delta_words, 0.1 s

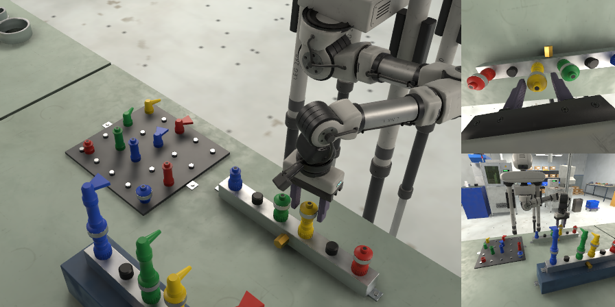R 160 855 769, 1 100 0, -80 1 60, 51. Base. Camera 966, 0 67 74, 100 0 0

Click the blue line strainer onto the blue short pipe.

R left 2 up 30 tipaway 0 B500500500
